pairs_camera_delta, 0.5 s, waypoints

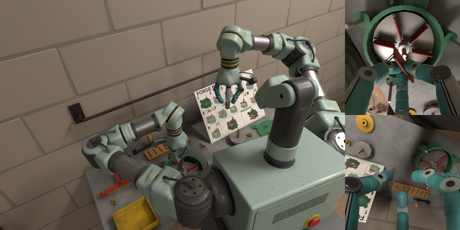R 212 -50 858, 10 80 59, -94 26 -20, 31, tips 0 -24 147, 20 12 147, -20 12 147. L 26 182 954, 12 78 61, -70 -37 61, 0, tips 0 10 147, 6 -4 146, -6 -4 146. Base. Camera 876, -10 -80 -59

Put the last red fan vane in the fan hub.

R: position x=+0 y=+0 z=+0 grip=+1 thumb thumb_x=+0 thumb_y=+0 thumb_z=+0 index index_x=+1 index_y=+0 index_z=+0 middle middle_x=-1 middle_y=+0 middle_z=+0 | L: position x=+41 y=+22 z=-5 rotation rx=+3.9 ry=+30.6 rz=+21.3 grip=+2 thumb thumb_x=+0 thumb_y=-15 thumb_z=-8 index index_x=-12 index_y=+13 index_z=-10 middle middle_x=+14 middle_y=+13 middle_z=-12 | base forward=+0 left=+0 turn_left=+0.0
